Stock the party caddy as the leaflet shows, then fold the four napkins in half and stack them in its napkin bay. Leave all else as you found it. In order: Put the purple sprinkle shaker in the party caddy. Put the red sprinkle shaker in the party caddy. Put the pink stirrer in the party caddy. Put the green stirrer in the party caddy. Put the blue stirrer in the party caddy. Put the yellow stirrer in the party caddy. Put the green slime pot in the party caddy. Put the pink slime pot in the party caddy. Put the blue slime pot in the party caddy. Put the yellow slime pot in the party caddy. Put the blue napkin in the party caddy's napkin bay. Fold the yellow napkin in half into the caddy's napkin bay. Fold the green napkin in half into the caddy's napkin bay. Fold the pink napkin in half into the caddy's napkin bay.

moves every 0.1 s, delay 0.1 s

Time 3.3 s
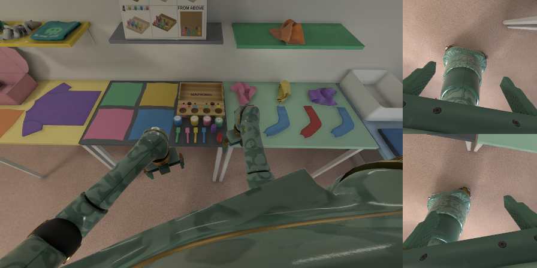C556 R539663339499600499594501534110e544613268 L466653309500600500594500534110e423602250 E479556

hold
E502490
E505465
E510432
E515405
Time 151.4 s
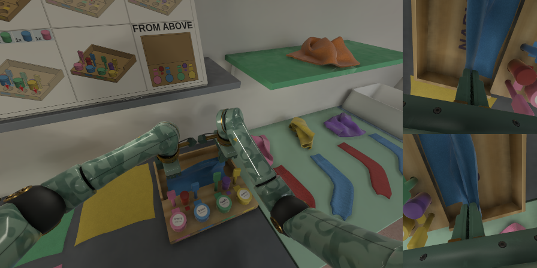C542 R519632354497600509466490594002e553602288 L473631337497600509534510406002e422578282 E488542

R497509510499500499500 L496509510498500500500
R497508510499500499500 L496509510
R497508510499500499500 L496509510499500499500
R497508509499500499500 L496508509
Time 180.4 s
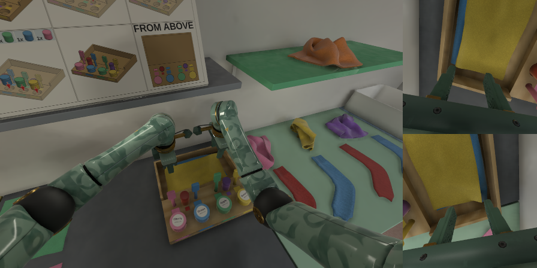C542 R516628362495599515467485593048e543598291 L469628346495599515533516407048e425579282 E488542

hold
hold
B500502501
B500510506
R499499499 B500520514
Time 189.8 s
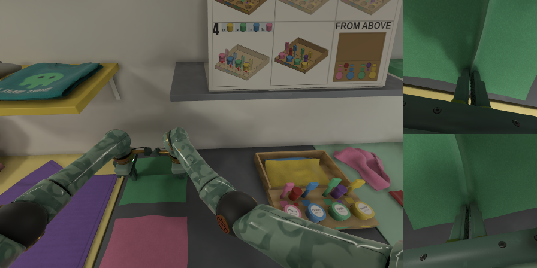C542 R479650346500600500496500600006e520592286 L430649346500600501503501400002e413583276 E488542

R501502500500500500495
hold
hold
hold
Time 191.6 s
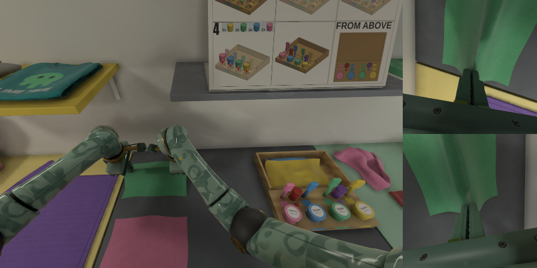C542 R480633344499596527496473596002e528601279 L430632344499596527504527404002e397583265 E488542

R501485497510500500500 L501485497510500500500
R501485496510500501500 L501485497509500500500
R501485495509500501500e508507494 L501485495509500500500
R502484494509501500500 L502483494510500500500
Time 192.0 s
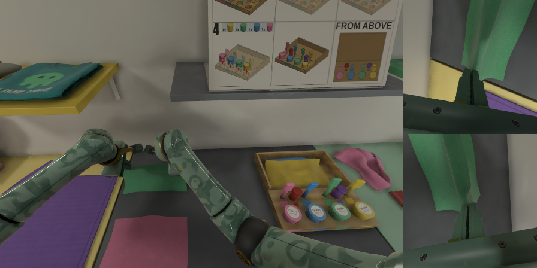C542 R480626343498591541496459591002e530605275 L430626343499591541504541409002e392584260 E488542

R503483492510501500500 L503483493510500501500
R504483491510500500500 L504483491509501501500
R506483492509500500500 L506483491509500500500
R509483493508500500500 L508483493508500500500
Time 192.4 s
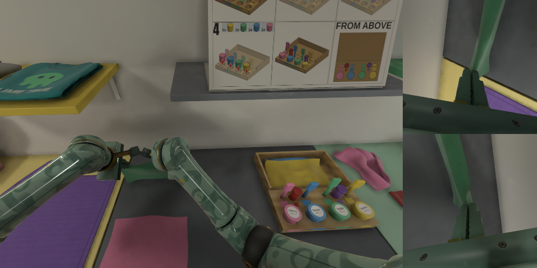C542 R482619339498584554497446584002e533608272 L432618339498584554504554416002e388584254 E488542

R513483494505500500500e512504501 L513484494505500500500
R517484495 L517484495
R520484497e508502502 L520484497
R521486498e507502501 L521485498
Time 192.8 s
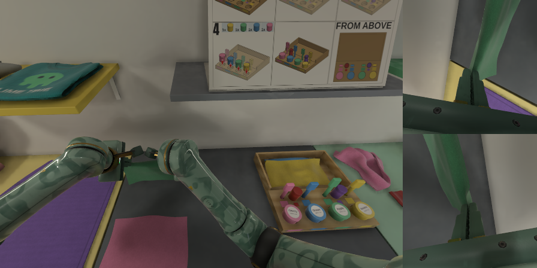C542 R489611337497582558497442582002e538610272 L439611337498582558504558418002e389584256 E488542

R519488498 L519487498
R515490499 L515490498
R508494499 L508493499
hold
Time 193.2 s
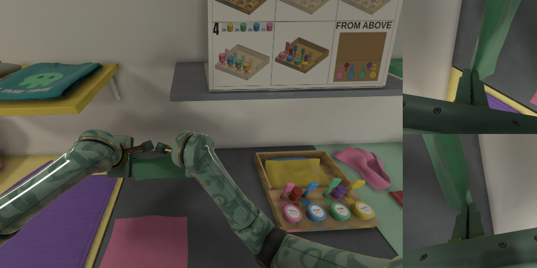C542 R495607336497582557497443582002e541610273 L445606336498582557504557418002e393583261 E488542

R500499500
hold
hold
hold
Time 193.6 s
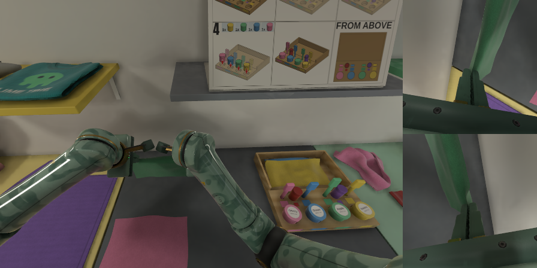C542 R495607337498582557497443582002e541610273 L445606336498582557504557418002e393583261 E488542

L500500499
hold
hold
hold
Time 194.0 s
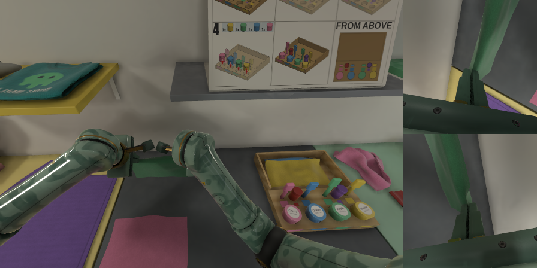C542 R495607337498582557497443582002e541610273 L445606336498582557504557418002e393583261 E488542

hold
hold
hold
hold
B500497498
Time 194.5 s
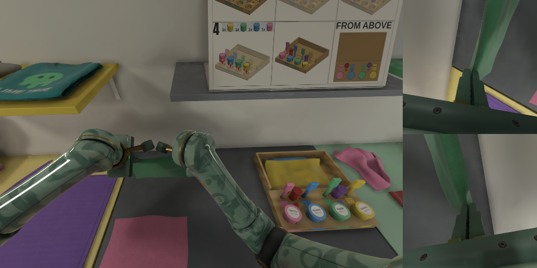C542 R495607337498582557497443582002e541610273 L445606336498582557504557418002e393583261 E488542

B500488492
B500477485
L504499501500500501500 B500467478
B499459472
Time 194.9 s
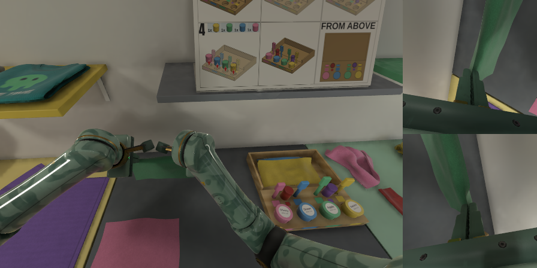C542 R495607337498582557497443582002e541610273 L445606336498582557503557418002e393583261 E488542

B499452468
B499446464
B499443462
B499441461
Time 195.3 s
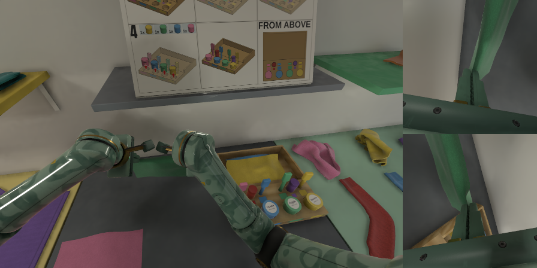C542 R495607336498582557497443582002e541610273 L445606336498582557503557418002e393583261 E488542

B499443462
B498446464
B499452468
B500459473
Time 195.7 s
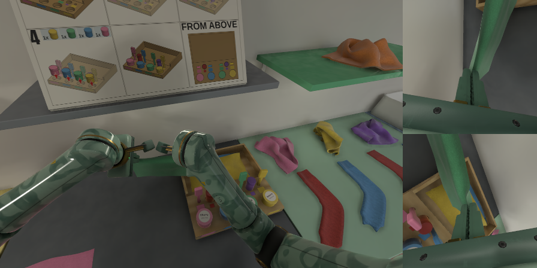C542 R495607337497582557497443582002e540610273 L445606337498582557503557418002e392583261 E488542

B500467479
B500478485
B500489492
hold
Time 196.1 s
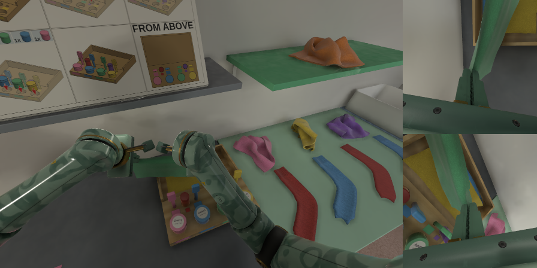C542 R495607336497582557497443582002e540610273 L445606336498582557503557418002e392583261 E488542

hold
hold
hold
hold
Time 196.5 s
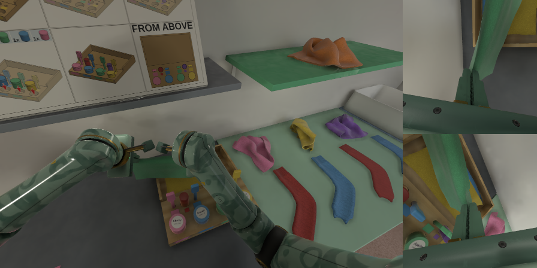C542 R495607337498582557497443582002e541610273 L445606337498582557503557418002e393583261 E488542

hold
hold
hold
hold
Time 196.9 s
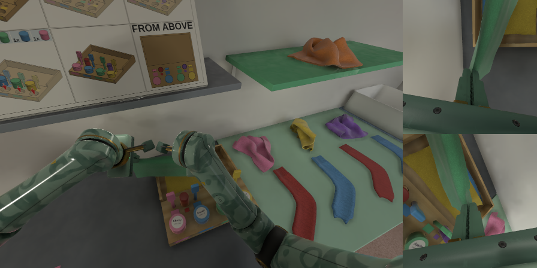C542 R495607337498582557497443582002e541610273 L445606337498582557503557418002e393583261 E488542

R505500502500498500500 L506499498500498500500
R511499504499497500500 L512500497499496500500
R516499505498496500500 L517500497498496500500
R516500506498495499500 L518500496498495500500
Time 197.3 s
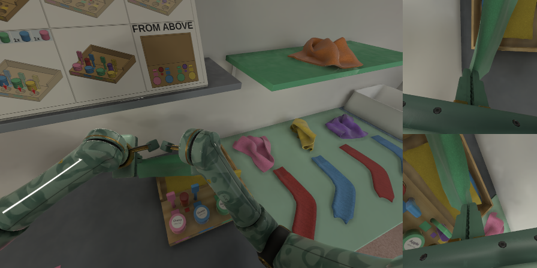C542 R499607338495583556494444583002e544610274 L450607336496583556507556418002e397584264 E488542

R516500506498494499500 L518499496498494500500
R516499506498495500500 L518499496498495500500
R517500506499495500500e515500504 L518500495498495500500
R517500506499495499500 L519500495498495500500
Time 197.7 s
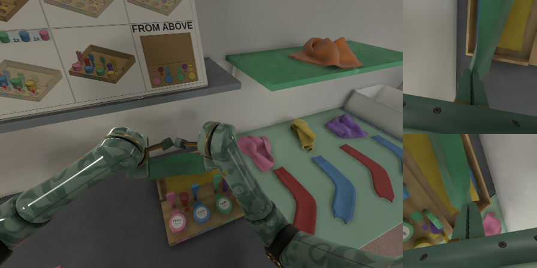C542 R506607341491584553486446583002e550610276 L458607334491584553514554417002e404585269 E488542

R517500506498495499500 L519499496498495500500
R517499506498495500500 L518499496498494499500
R516499506498495500500 L518500496498494499500
R516500506498494499500 L519500495498495500500
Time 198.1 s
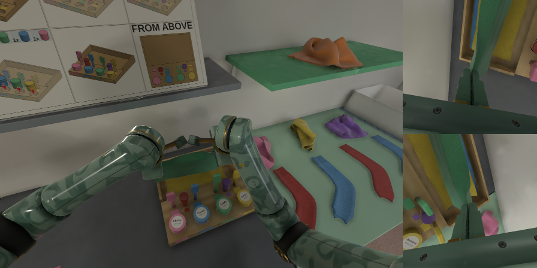C542 R513607344487586550479449583002e555610277 L466607332488586550522551417002e412585274 E488542

R517500506498494499500 L518500495498495500500
R516500505499495500500 L517500496499495500500
R514500505499496500500 L515499496499496500500
R511499504499497499500 L512499497499497500500
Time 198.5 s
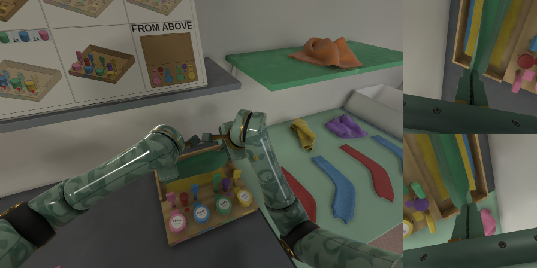C542 R520607346484587547472451582002e560610278 L473607330484587547528549418002e419583278 E488542

R506499502 L507499498499498499500
hold
R500500499500500500500
L499500500
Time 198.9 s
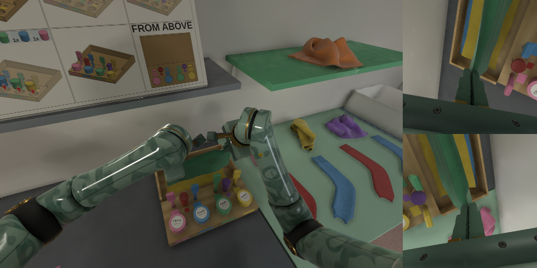C542 R522607347484587546471451582002e561609279 L475606330484587546529548418002e421583279 E488542

R501499500
hold
hold
hold
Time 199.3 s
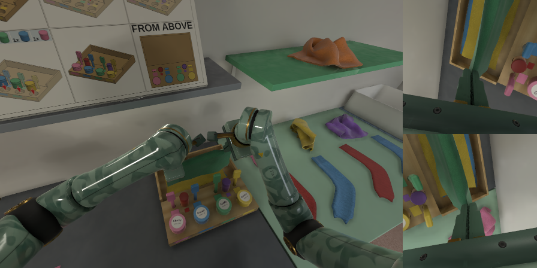C542 R522607347483587546471451582002e561609279 L475607330484587546529548418002e421583278 E488542

hold
hold
R500504496498500499500 L501504496498500500500
R501509493496500498500 L501509492496500499500
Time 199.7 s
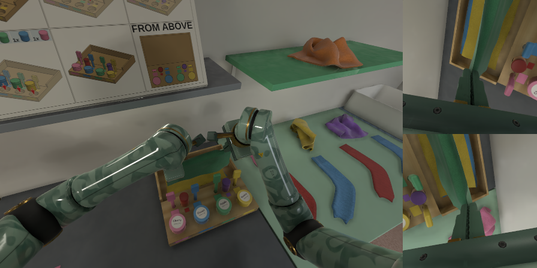C542 R522608346484588545470452583002e561609279 L475607329484588545529547417002e421583278 E488542

R501512491495500498500 L501512490495499498500
R501513490494500498500e509499500 L502513490494499498500
R501513491494500498500e510498502 L502513491493500498500
R501512492493500498500e507498503 L502512492494500498500
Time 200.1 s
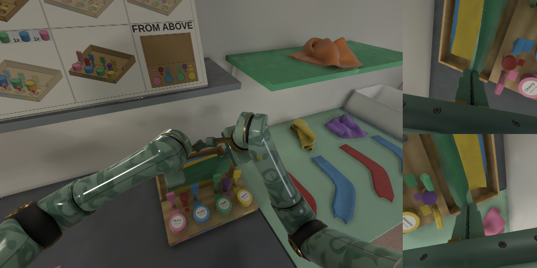C542 R522614342487592537469460586002e565609278 L476613326486592537531539413002e421585277 E488542

R501509495493500498500 L501509494494500497500
R500507497494500497500 L500507497494500497500
R500507498494500497500 L500507499494500498500
R500506499494500498500 L500507499494500498500
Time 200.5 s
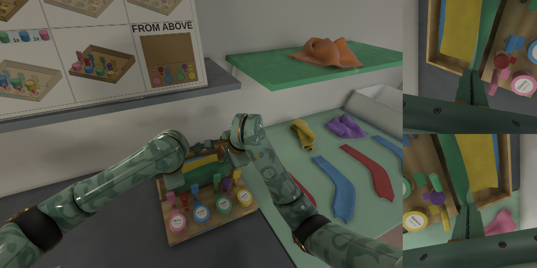C542 R523618341491596528468470590002e567607281 L476617324490595528532530410002e421587276 E488542

R500506501495500499500 L500506501495500498500e503504498
R499505503495500499500 L499506503495500498500e504504498
R498505504496500498500 L498505504496500498500
R498505505496500498500 L498505505497500499500
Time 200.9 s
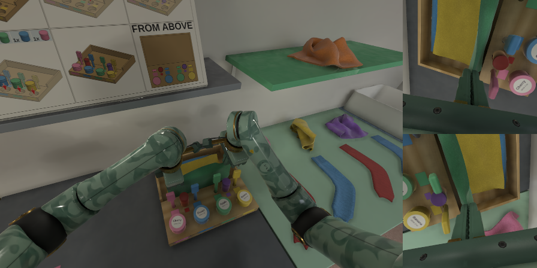C542 R522621342493598521467478592002e566605284 L476620325493598521533522408002e422588275 E488542

R497505506497499499500 L498506506497500499500
R497506507497499499500 L497506507497500499500
R497507508497500499500 L497507508497500499500
R497507508498501499500 L497507508497500499500
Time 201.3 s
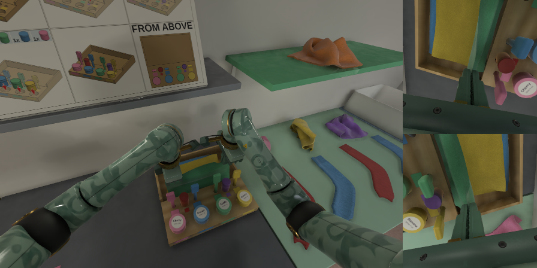C542 R521623345495599515466484593002e562604287 L475623329494599515533517407002e424588276 E488542

R497508508498500499500 L497507508498500499500
R497508509498500499500 L497507508498500499500
R497507509498500499500 L496508509498500499500
R496507509498500499500 L496508510498500499500
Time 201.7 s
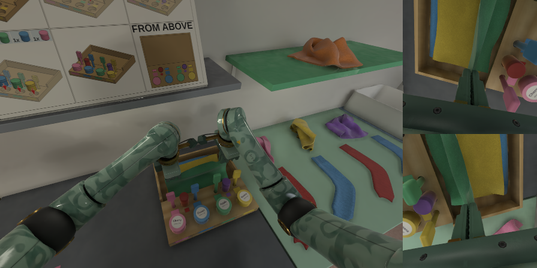C542 R519627349496599511466488593002e557603288 L473627333496599511534512407002e426588276 E488542

R496508510498500499500 L496508510
R496508510 L496508510499500499500
R496508510499500500500 L496508510498500499500
R496509510498500499500 L496508511
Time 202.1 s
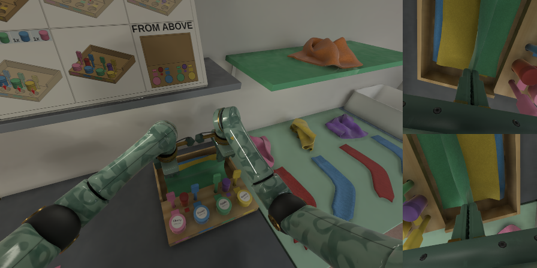C542 R518631354497600508466491594002e551601289 L471631337497600508534509406002e428587277 E488542

R497508510 L496508510499500500500
R497507511499500499500 L496508510498500499500
R496507510 L496507510
R497507510499501499500 L496506510499500500500
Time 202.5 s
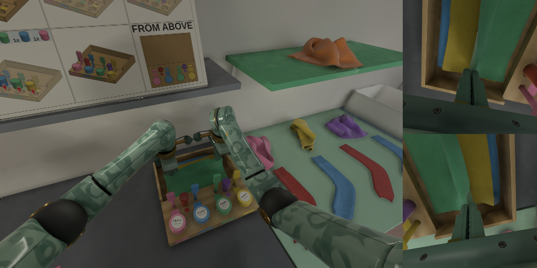C542 R516635359498600506466494594002e546598292 L470634342498600505534506406002e431586279 E488542

R497506509 L497506509499500500500
R497506509499500500500 L497506509499500499500
R497505508 L497505508
R497504507499500500500 L497505507
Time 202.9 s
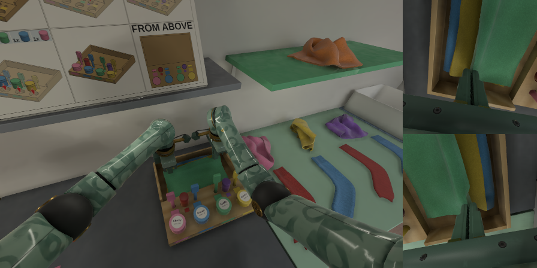C542 R515638363498600504466496594002e542595294 L468637346499600503534504406002e434583281 E488542

R497504506 L497504507
R498503506 L497504506
R498503506 L497503505
R498502505 L498502505
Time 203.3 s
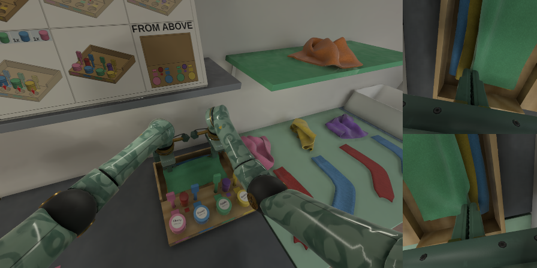C542 R513640366498600503466497594002e539591296 L467639349499600504534504406002e436582282 E488542

hold
R500500500
hold
hold
R500499499500500500540 L500500499500500500540
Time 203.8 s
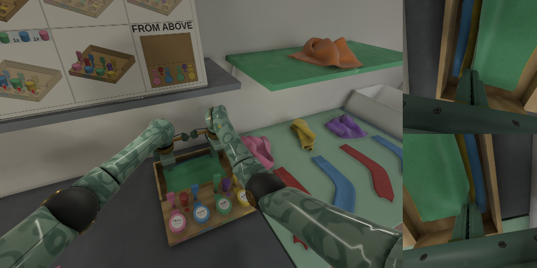C542 R513640367499600503466497594002e539591297 L467640350499600504534504406002e436581282 E488542

R500499499500500500540 L500500499500500500540
R500500499500500500540 L500499500500500500535
R500500500500500500540 L500499500
R500499500500500500540
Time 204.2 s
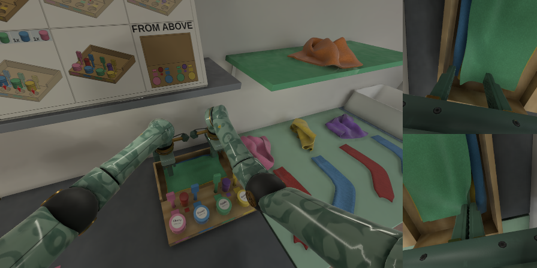C542 R513640367498600503466496594007e539591297 L467640350499600504534504406048e436581282 E488542

R500499499500500500526
hold
hold
hold
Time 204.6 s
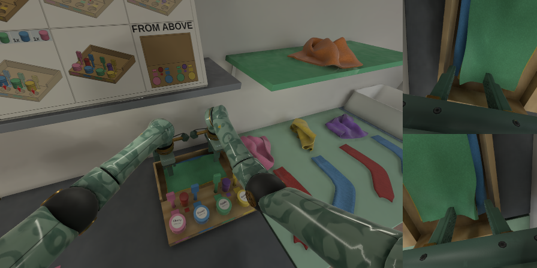C542 R513640366498600503466497594048e539591297 L467640350499600504534504406048e436581282 E488542

hold
R500495500 L500495499
R500491499501500500500e506501501 L500491499
R501489498 L501489499501500501500
R502488498501500500500 L501488498
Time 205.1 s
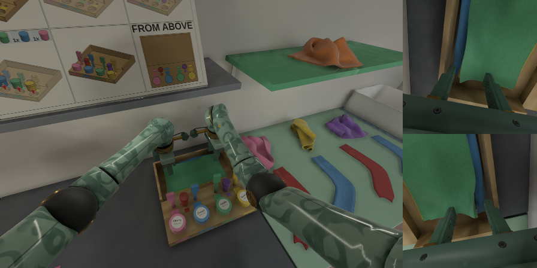C542 R513638366499600504466496594048e541591297 L467637350499600504534504406048e435581282 E488542

R501487497502500501500 L502487496502500501500
R501487494503500501500 L502487494503500501500
R503487492505500502500 L502487492504500501500
R504487491505500502500 L503487491505500502500
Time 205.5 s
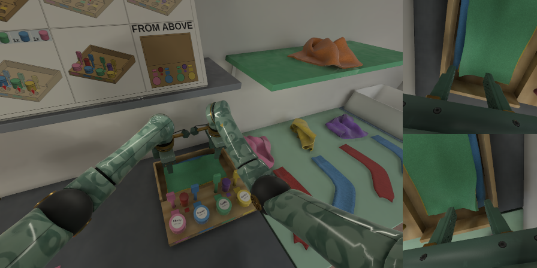C542 R514632365497600508467491594048e544595294 L468632348497600508534509406048e431583281 E488542

R503489492504500502500 L503489491505500502500
R502492494504500501500 L503492493504500501500
R501495496 L501495496
hold
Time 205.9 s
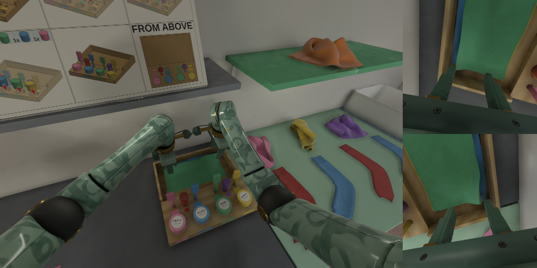C542 R515628362495599515467484593048e547599292 L469627345495599515534516407048e428585279 E488542

hold
L501500500
hold
B499503502
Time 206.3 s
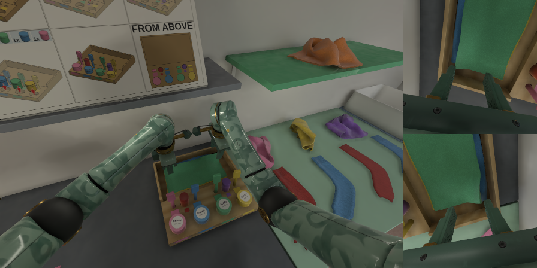C542 R515628361495599515467484593048e547599292 L469627345495599515534516407048e429585279 E488542

B497510505
B494517508
B491524512
B489531516
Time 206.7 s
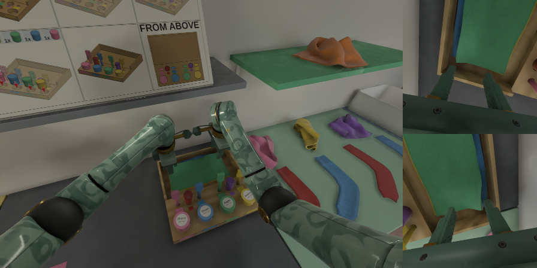C542 R515628361495599515467484593048e544599291 L469628344495599515534516407048e426585277 E488542

B488536518
B486540520
B484544522
B483549524
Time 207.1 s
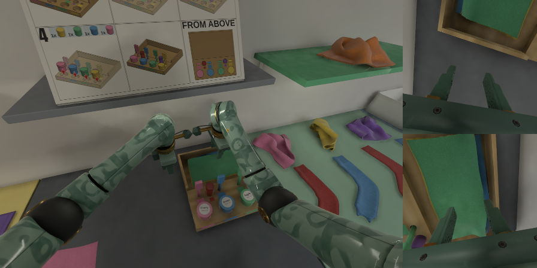C542 R515628361495599515467484593048e543599290 L469628344495599515534516407048e425585277 E488542

B482551526
B481552527
B481552526
B482551525
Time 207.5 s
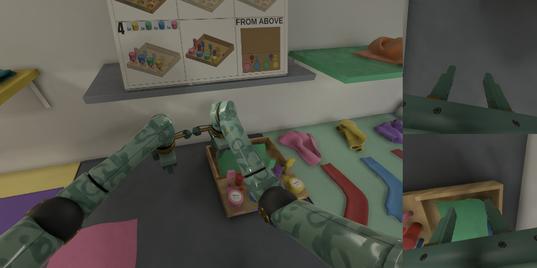C542 R515628361495599515467484593048e543599290 L469628345495599515534516407048e425585277 E488542

B483548524
B483547524
B485542521
B487537519
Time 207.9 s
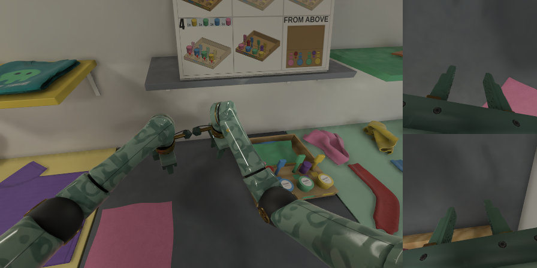C542 R515628361495599515467484593048e544599291 L469627345495599515534516407048e426585277 E488542

B489532516
B491526513
B494519510
B496512506
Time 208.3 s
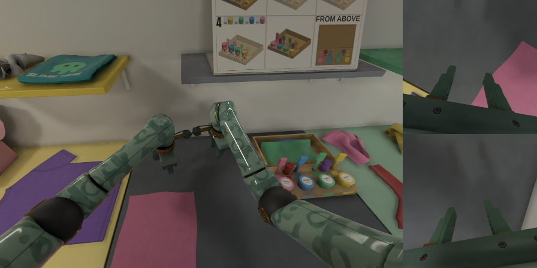C542 R515628362495599515467484593048e546599292 L469627345495599515534516407048e428585279 E488542

hold
hold
hold
hold
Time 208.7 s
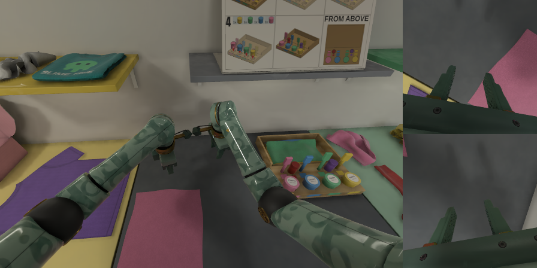C542 R515628361495599515467484593048e546599292 L469627345495599515534516407048e428585279 E488542

hold
R496501487499502500500 L496501490499502500500
R492503475498503500497 L491503481498503500497
R489504468498504499500 L487504475498504499500
